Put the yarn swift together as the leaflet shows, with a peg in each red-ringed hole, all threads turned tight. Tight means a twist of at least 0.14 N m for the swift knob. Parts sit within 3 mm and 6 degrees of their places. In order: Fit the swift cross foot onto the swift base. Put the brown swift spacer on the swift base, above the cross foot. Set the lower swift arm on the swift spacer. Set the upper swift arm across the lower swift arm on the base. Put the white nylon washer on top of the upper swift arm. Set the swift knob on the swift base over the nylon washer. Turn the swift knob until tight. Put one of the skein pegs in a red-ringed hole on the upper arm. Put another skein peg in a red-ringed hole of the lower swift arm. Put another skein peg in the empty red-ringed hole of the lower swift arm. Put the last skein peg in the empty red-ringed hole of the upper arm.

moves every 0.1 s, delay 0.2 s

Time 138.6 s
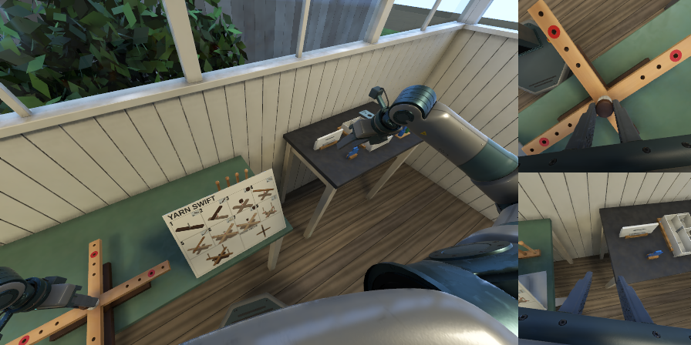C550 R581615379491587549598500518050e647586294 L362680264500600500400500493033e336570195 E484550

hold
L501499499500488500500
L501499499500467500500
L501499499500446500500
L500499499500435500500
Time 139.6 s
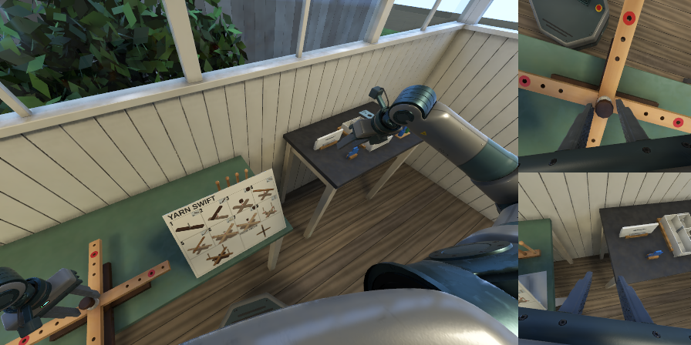C550 R581615379491587549598500518050e647586294 L362680264500600500459500409046e337571194 E484550

L500499499500428500500
L500500499500428500500
L500500499500429500500e504511494
L500500499500429500500
L501499499500429500500
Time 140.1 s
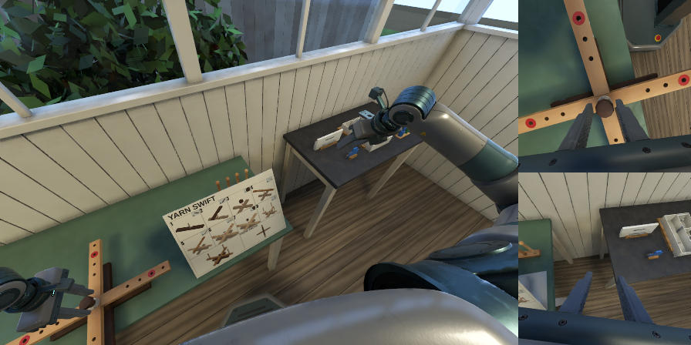C550 R581615379491587549598500518050e647586294 L362680264500600500547500412046e337573193 E484550

L500499499500429500500
L500499499500429500500
L500500499500429500500
L500500499500428500500
L500499499500428500500
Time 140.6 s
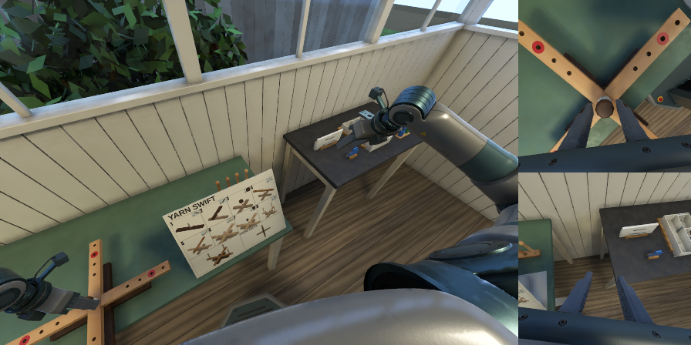C550 R581615379491587549598500518050e647586294 L362680264501600500600499492046e339578190 E484550

L501499499499428500500e513530488
L501499499499429500500
L501500499499429500500
L500500499500429500500
L500500499500429500500
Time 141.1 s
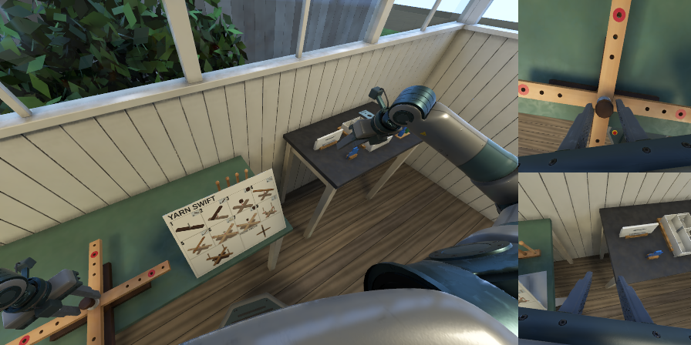C550 R581615379491587549598500518050e647586294 L362680264501600500560499580046e343587185 E484550

L500500499499429500500
L500500499499429500500
L500500499499429500500
L500499499499429501500
L500499498499441500500
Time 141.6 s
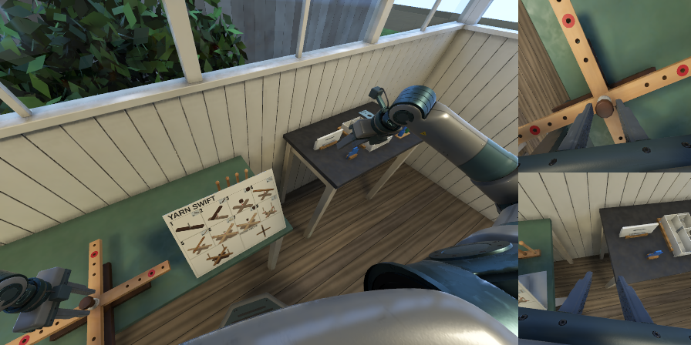C550 R581615379491587549598500518050e647586294 L362680264501600501455500589046e355607179 E484550

L501500499499462500500
L500500499
hold
hold
hold
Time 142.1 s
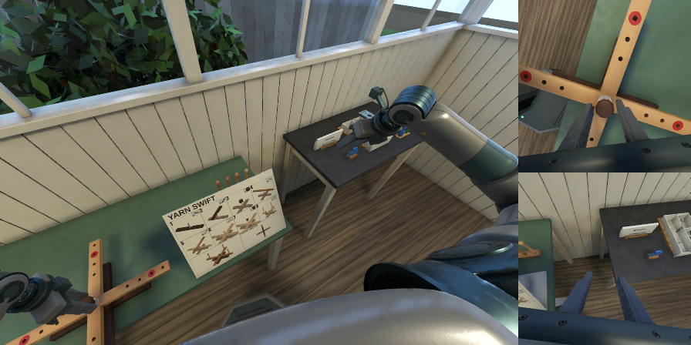C550 R581615379491587549598500518050e647586294 L362680264501600500416501554046e363617179 E484550

L500499499500500501474
hold
hold
hold
L500499499500504500500
L500499499501523500500
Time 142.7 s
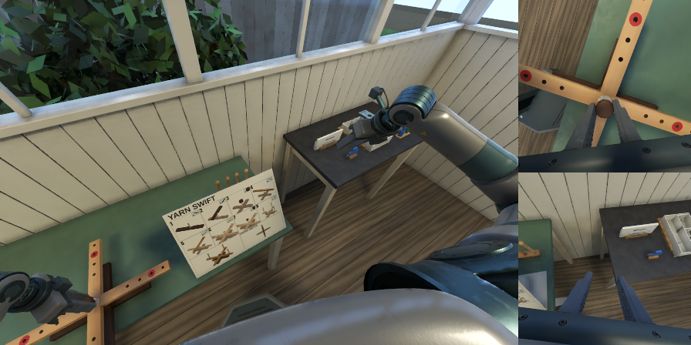C550 R581615379491587549598500518050e647586294 L362680264500600500415500553034e363617179 E484550

L500499499501544500500
L500499499501561500500
L500499499501568500500
L500499499501570500500
L500499499501571501500
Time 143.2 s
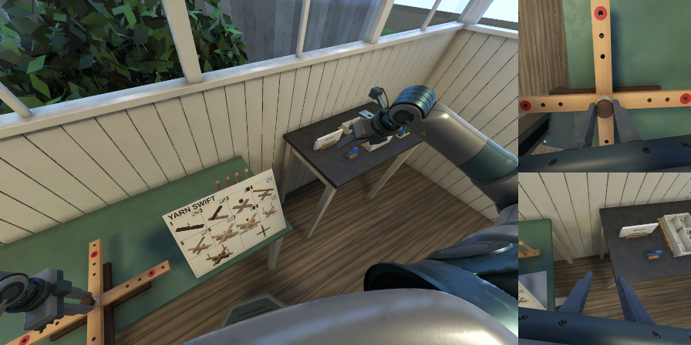C550 R581615379491587549598500518050e647586295 L362680264501600500450500586033e357610179 E484550

L500499499501571501500
L500499499501571501500
L500500499501571500500
L500500499501572500500
L500500499501572500500
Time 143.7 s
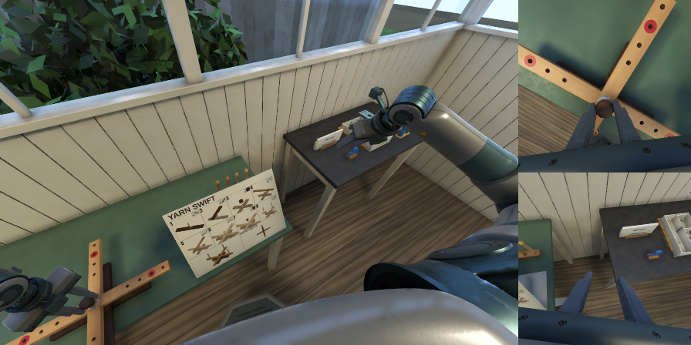C550 R581615379491587549598500518050e647586294 L362680264500600500555500584033e345590184 E484550

L500500499501571499500
L500500499501571499500
L500500499501571499500
L500500499501571499500
L500500499500571499500
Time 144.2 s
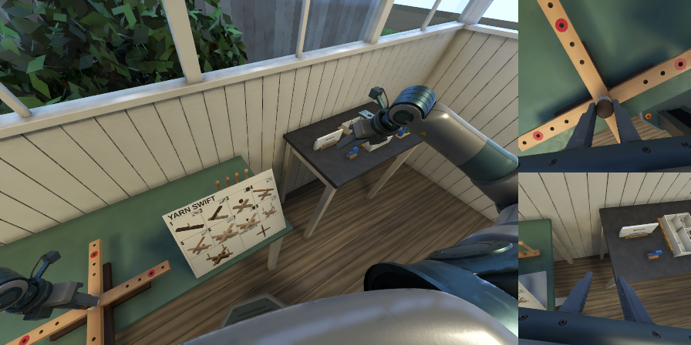C550 R581615379491587549598500518050e647586294 L362680264500600500600500508033e340581189 E484550

L500500499500571500500
L500500499500571500500
L500500499500572500500
L500500499500572500500
L500500499500572500500
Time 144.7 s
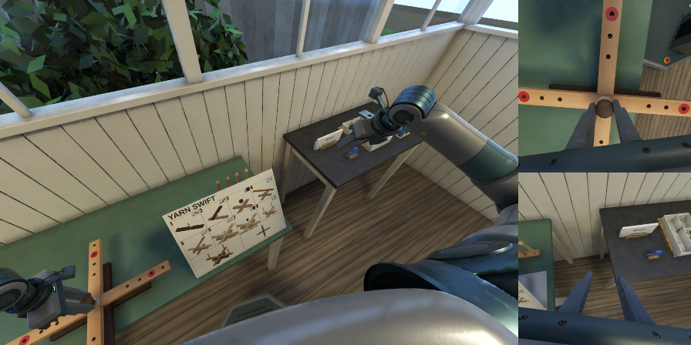C550 R581615379491587549598500518050e647586294 L362680264500600501560500420033e338575192 E484550

L500500499500571500500
L500500499500571500500
L500500499500571500500
L500500499501572500500
L500500499501572500500
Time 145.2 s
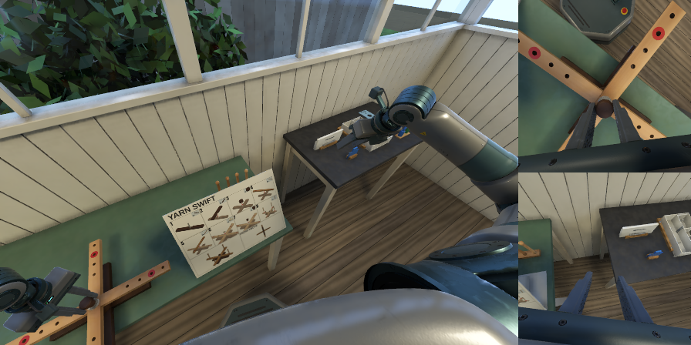C550 R581615379491587549598500518050e647586294 L362680264501600500464500407033e337572193 E484550

L500500499501571500500
L500500499501567500500
L500500499501549500500
hold
L500500499500511500500
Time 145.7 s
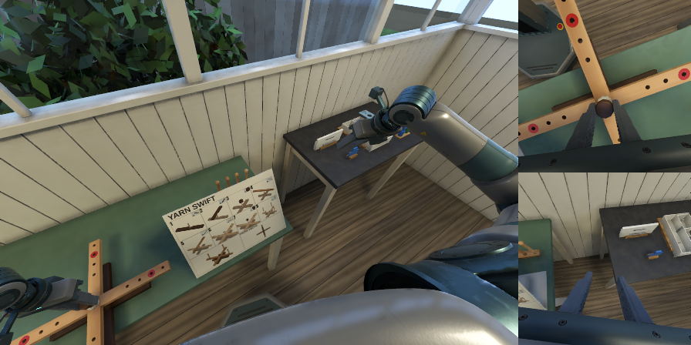C550 R581615379491587549598500518050e647586294 L362680264501600500402501478033e336571194 E484550

hold
hold
hold
L500500499500500500513
hold
hold
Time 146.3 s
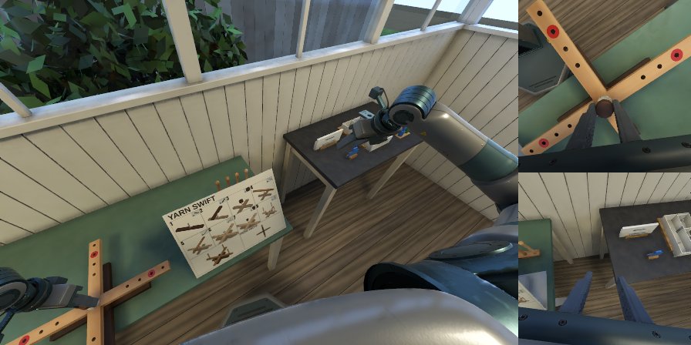C550 R581615379491587549598500518050e647586294 L362681264501600500400501494033e336571195 E484550

hold
L501499499500488500500
L501499499500466500500
L501499499500446500500
L500499499500434500500
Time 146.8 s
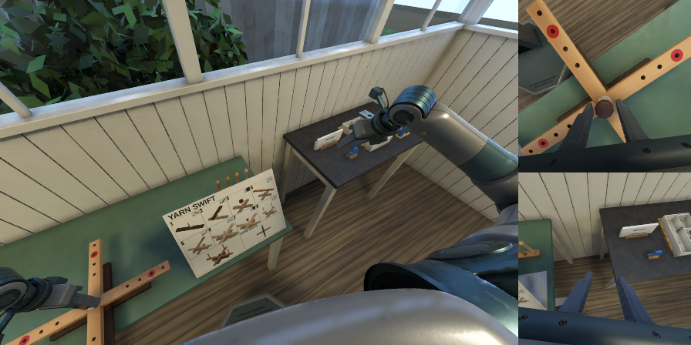C550 R581615379491587549598500518050e647586294 L362681264501600500400501492046e337571195 E484550

L500499499500430500500
L500499499500429500500
L500499499500429500500
L500500499500429500500e503509496
L500500500500429500500
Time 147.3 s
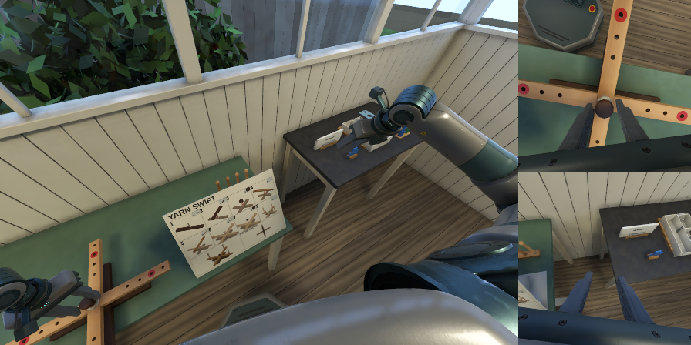C550 R581615379491587549598500518050e647586294 L362681264500600500450500414046e337572194 E484550

L501500499500429500500
L500499499500429500500
L501499499500428500500
L500499499500428500500
L500500499500429500500
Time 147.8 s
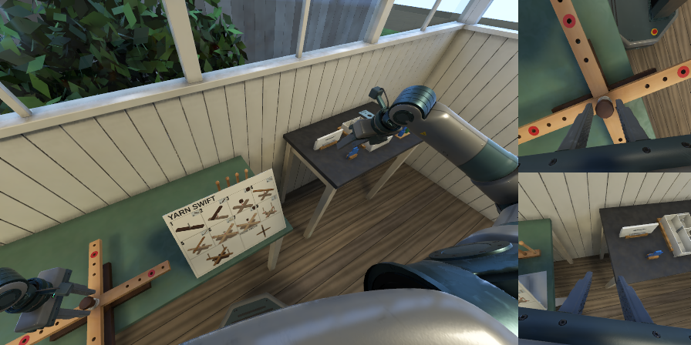C550 R581615379491587549598500518050e647586294 L362681264500600500546500411046e338575192 E484550

L500499499500429500500
L501500499500429500500
L501499499500429500500e507517490
L500500499500429500500
L500500499500428500500
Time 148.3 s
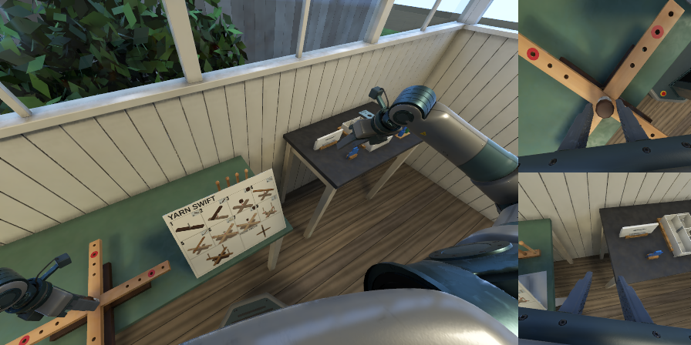C550 R581615379491587549598500518050e647586294 L362681264500600500600500492046e340579189 E484550

L500500499500428500500
L500499499500429500500
L500499499499429500500
L500499499499429500500
L500500499499429500500
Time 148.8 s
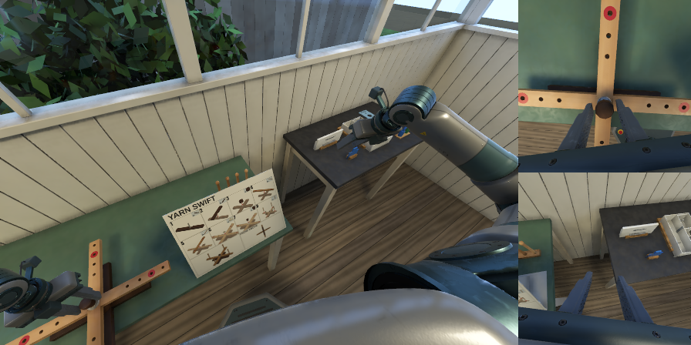C550 R581615379491587549598500518050e647586294 L362681264501600501567499574046e343586185 E484550

L500500498500429500500
L501500499500429500500
L501500498499429500500
L500500499499429500500
L500500499499440500500
